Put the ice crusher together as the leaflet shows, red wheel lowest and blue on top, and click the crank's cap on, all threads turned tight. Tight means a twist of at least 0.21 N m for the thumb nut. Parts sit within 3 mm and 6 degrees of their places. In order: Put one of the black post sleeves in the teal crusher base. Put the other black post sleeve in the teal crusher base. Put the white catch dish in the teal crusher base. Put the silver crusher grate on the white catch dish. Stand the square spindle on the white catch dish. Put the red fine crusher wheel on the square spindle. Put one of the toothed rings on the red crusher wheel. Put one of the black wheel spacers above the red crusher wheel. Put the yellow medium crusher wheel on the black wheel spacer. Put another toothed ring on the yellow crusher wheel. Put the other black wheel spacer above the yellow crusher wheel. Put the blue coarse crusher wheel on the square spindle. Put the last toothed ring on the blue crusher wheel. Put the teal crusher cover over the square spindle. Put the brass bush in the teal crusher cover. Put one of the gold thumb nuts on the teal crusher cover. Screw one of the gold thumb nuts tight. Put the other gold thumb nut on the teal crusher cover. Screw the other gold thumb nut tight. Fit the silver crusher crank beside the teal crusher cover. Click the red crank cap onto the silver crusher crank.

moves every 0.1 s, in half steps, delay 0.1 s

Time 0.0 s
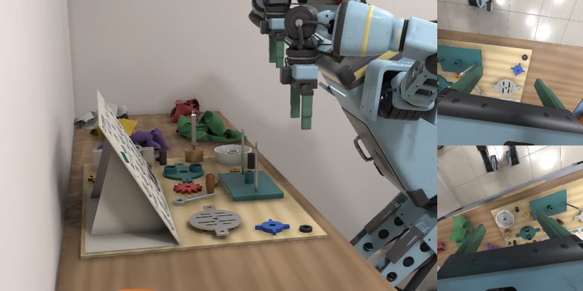C515 R542567700500600500508500400110e542534774 L546584591500600500508500400110e621543575

hold
R500494500e488512494 L500494500
R503478500e475522484 L500478500e499488496
R502464499e473518478 L500462500e499476496
R500458500e480508477 L502458499e500466497
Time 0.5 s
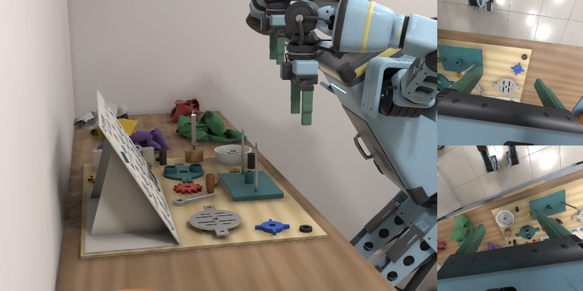C515 R543564700500600500508500400110e539536773 L546580591499600500508500400110e621542575

R498464501e484504479 L500464500500500500500e502466499
R498480501e490502487 L498478501e499478498
R497496500e495502494 L498494501e496494498
hold
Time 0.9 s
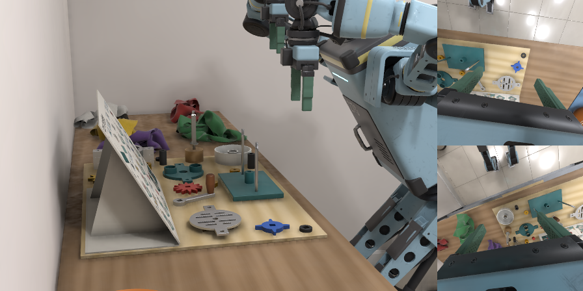C515 R543557701500600500508500400110e536537769 L546574591499600500508500400110e621535575

hold
hold
hold
B501501502
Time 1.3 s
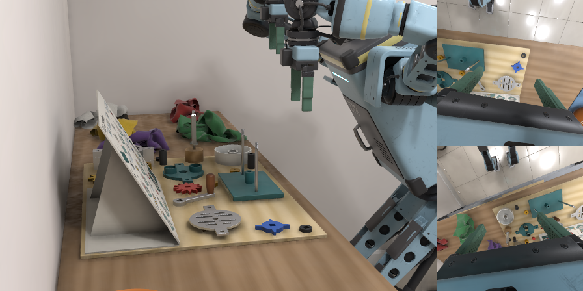C515 R542558700500600500508500400110e535537769 L546574591499600500508500400110e620535574

B505506509
B509509516
B508508514
hold
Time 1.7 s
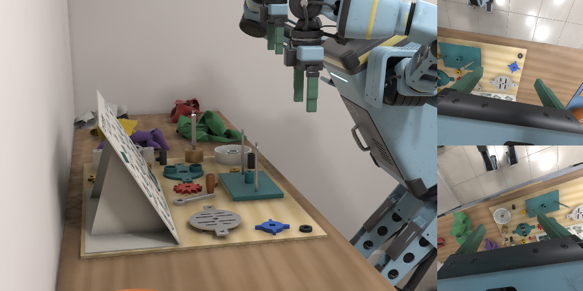C515 R541558695500600500511500401110e532537764 L548574586499600500511500401110e622535572

B500501501
B500501502
B501502503
B503502504
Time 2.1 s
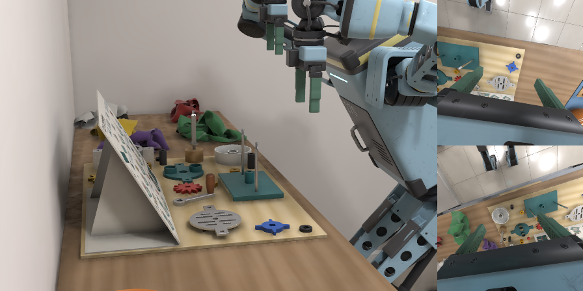C515 R541557694500600500512500401110e531537761 L549574585499600500512500401110e623535571

B504503506
B504504507
B504505508
B504505509
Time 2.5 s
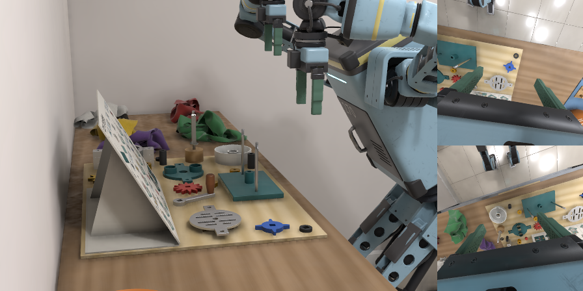C515 R539558690500600500514500401110e529537758 L550574581499600500514500401110e624535569

B505506509
B506506510
B506506511
B506507512
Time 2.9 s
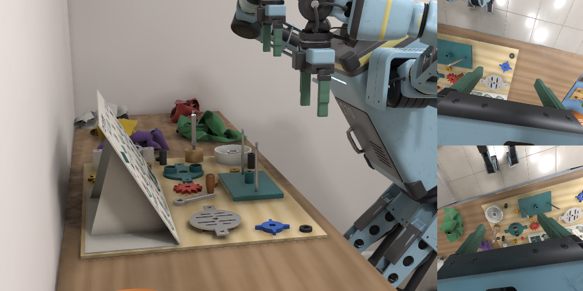C515 R538558685500600500517500401110e526537753 L551574576499600500517500401110e626535566

B506507512
B507508513
B507508513
B507508513
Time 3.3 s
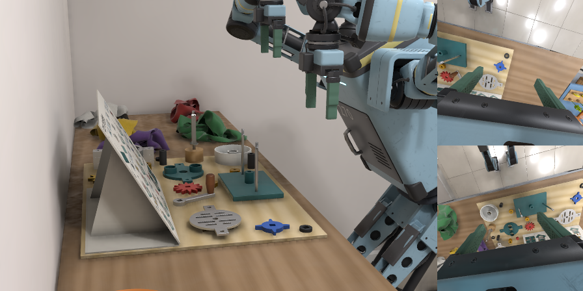C515 R537558677500600500520500402110e522537745 L554574569499600500521500402110e629535563

B507508513
B507508513
B507508514
B507507514
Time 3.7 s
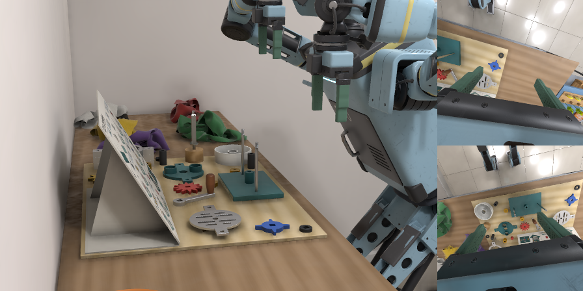C515 R535558670500600500524500403110e518537737 L557574563499600500524500403110e632535559

B507507513
L500500500 B507507512
B507508512
B507507512
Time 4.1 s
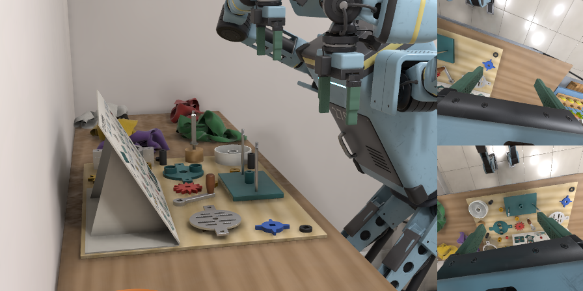C515 R534558663500600500528500404110e514537729 L560574556499600500528500404110e636535556

B506506511
B505506510
B505506510
B505505509
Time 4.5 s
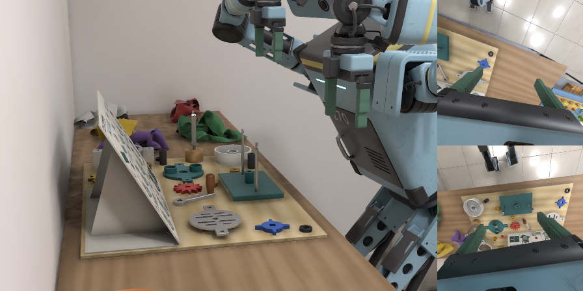C515 R534558657500600500531500405110e511537722 L563574551499600500531500405110e639536553

B504504508
B504504506
B503504505
B502503504
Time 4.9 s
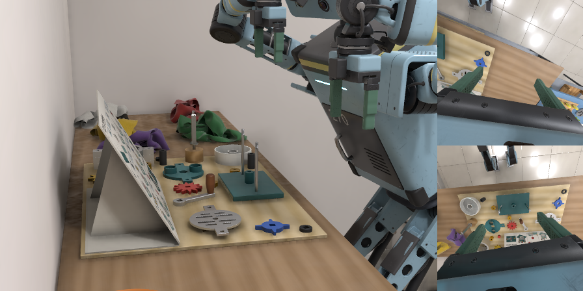C515 R533558652500600500533500406110e509537717 L565574547499600500533500406110e641536551

B502502504
hold
hold
hold
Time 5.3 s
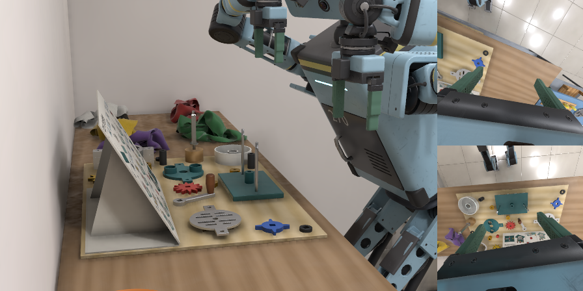C515 R533558650500600500534500406110e508537714 L566574546499600500534500406110e642536550

hold
hold
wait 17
L502500499500498500500
L503502498501496502500
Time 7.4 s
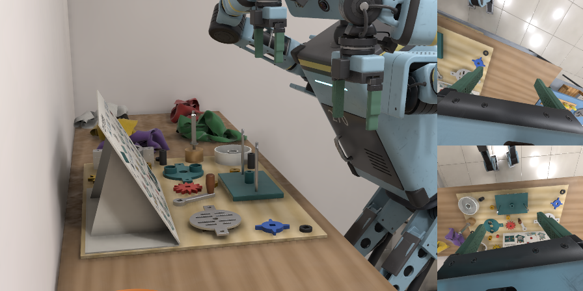C515 R533558650500600500534500406110e508537715 L566574546499600500534500406110e642536550

L505504496503494500500
L508506494504490502500
L510508493505488504500
L512512493505486504500e518518497
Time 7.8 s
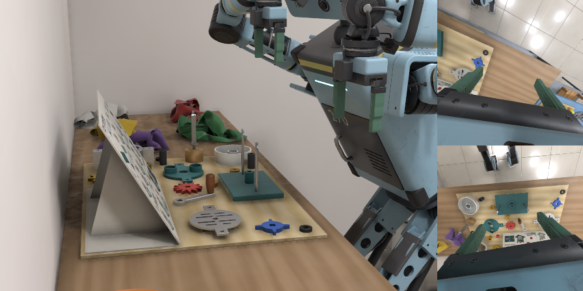C515 R533558650500600500534500406110e508537715 L567575545498600502539502408110e643538549

L512514493507482502500e518518497
L512516493508480504500e516524495
L512518493510478503500
L512522496510478503500
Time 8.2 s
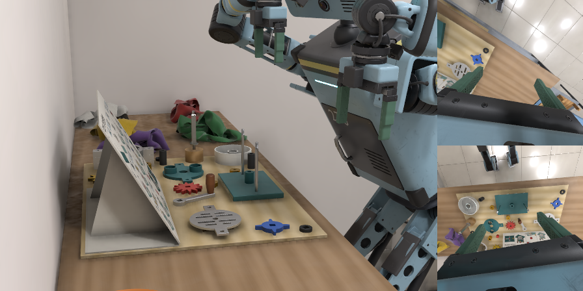C515 R533558651500600500534500406110e508537715 L570578543495600506550508414110e647542548

L509524498512476503500
L504526502515476504500
L499528506514476502500e506548488
L494532509516478501500e500550487
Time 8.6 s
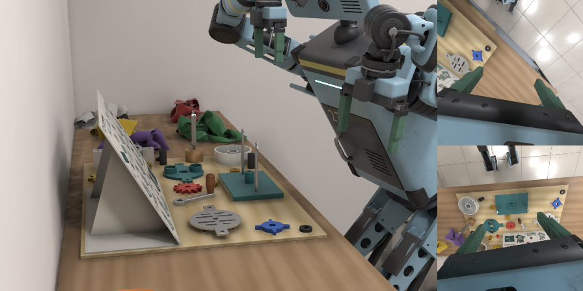C515 R533558650500600500534500406110e508537715 L572583543490598515564517425110e650551546

L490532513516478501500e495554486
L485530516516478501500e490552487
L480528523516480498500e482550486
L473526528515482496500e475546486
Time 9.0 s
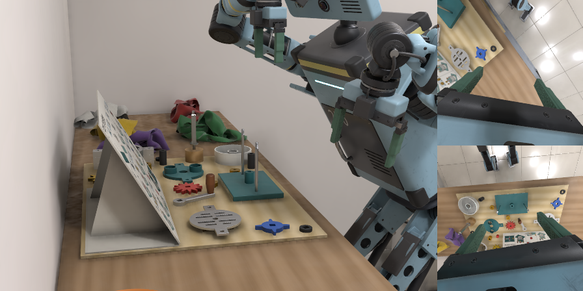C515 R533558650500600500534500406110e508537715 L570590546486596524576526440110e649562543

L467524532515484496500
L463520538514486495500e462542486
Re500496503 L461516542512488493500e456536488
L458512544510488493500e450526487
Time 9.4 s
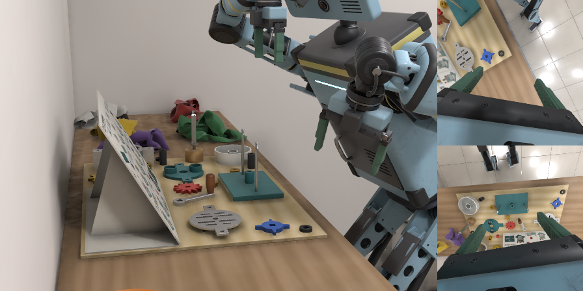C515 R533557650500600500534500406110e508537715 L563595553486593533583529453110e642572540

L456506548507490492500e444520489
L457500550504492492500e441512492
L457498550501492492500e438504494
L460494550498492491500e442496496
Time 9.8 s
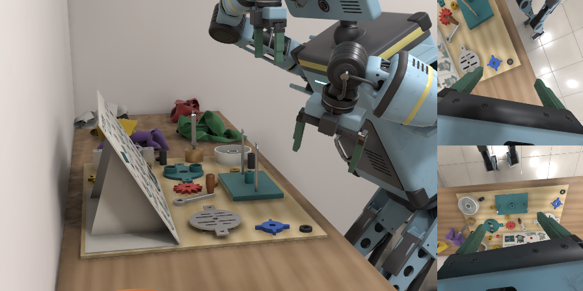C515 R533558650500600500534500406110e508537715 L554597563489592537588526461110e631577538

L463492548496492491500e442490499
L466490545493492490500e443484500
L469488546490492490500e444478502
L472484543488492491500e448474504
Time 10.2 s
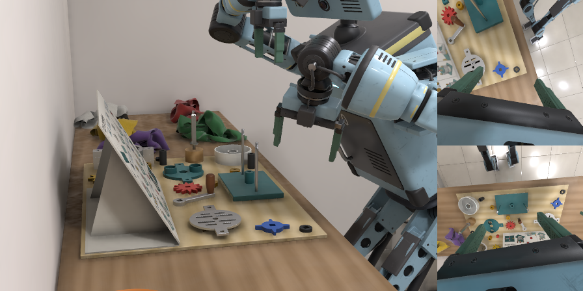C515 R533558650500600500534500406110e508537715 L546595573494594534592518466110e617575538

L476484538488492494500e450470507
L481486534486492495500e456462508
L483486530484492495500e459462508
Re500496503 L485484526484492495500e464462512
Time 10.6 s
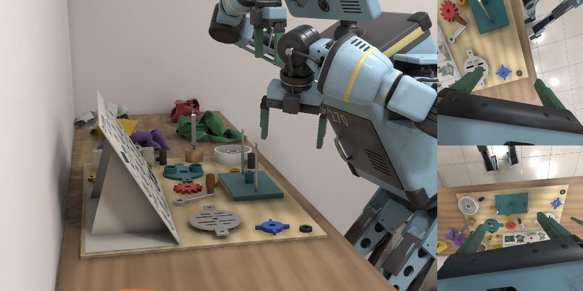C515 R533558650500600500534500406110e508537715 L540592582498597524595510471110e607568539

L487486522485492496500e471462512
L492488519486492498500e477462512
L492486516486490498500e477468512
L494488512486490498500e480468513
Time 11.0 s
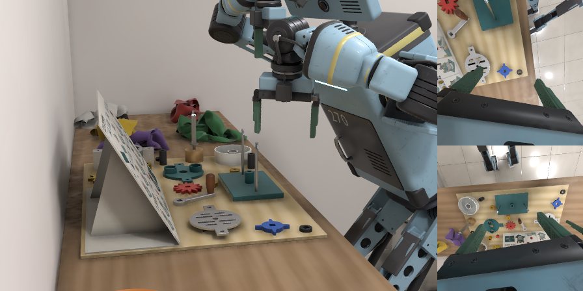C515 R533558650500600500534500406110e508537715 L538589587499599513597504476110e600560542

L494490509489492498500e486472511
L495490506490494500500e492474509
L496494505493496500500e493480508
L500496503494496499500
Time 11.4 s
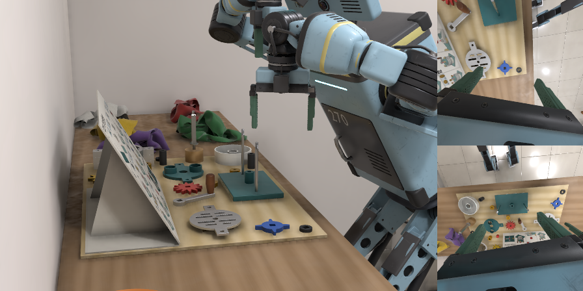C515 R533558650500600500534500406110e508537715 L536586589500600503598501482110e596553544

L500496503496498501500
hold
hold
hold
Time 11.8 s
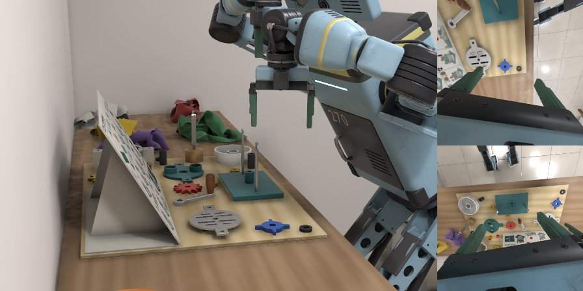C515 R533558650500600500534500406110e508537715 L536586590500600500599500484110e595551545

R498528517501504494460e488506527 L483522488506494498460
R493558538503510488460e478506561 L465548474513488498460
R487584552504516482460e476506588 L448570461519484498460
R487596562504518479460e473526590 L440580453522482499460
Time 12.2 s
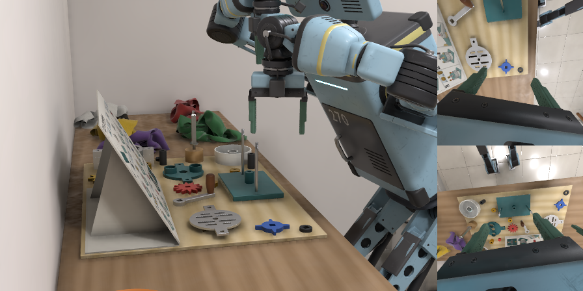C515 R533564654504600501531500405086e506538721 L532591587501600505599500488087e595554545

R488604567505518476468e467558585 L436586451524480499467
R486606568505520476500 L434588449526480501500
R486606568505520476500 L432590449524480502500
R488606567505518476500 L433588450522480503500
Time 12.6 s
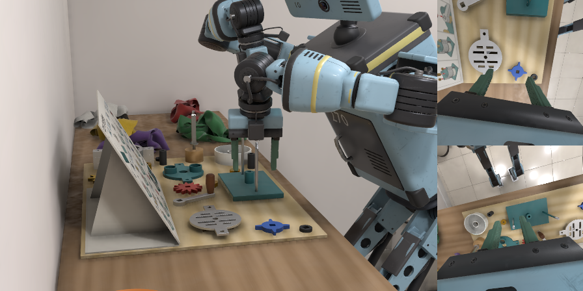C515 R530586668521598503517499401039e500548740 L519609576500597523600500503070e593564544

R488606567502518476500 L439580456522482503500e468536511
R488602564500518477500 L448568461520484503500e472532513
R487594560500518480500 L460550470512486503500
R490582553501516482500 L473534480510492503500
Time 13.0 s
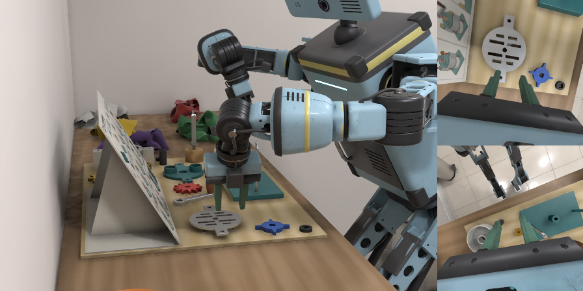C515 R528609683538592500503499400039e498566759 L506626566494592538599499516040e586573546

R492562539502512486500 L484516489
R494542525501506492500 L495506496501498502500
R497522512
R499508506500502497500
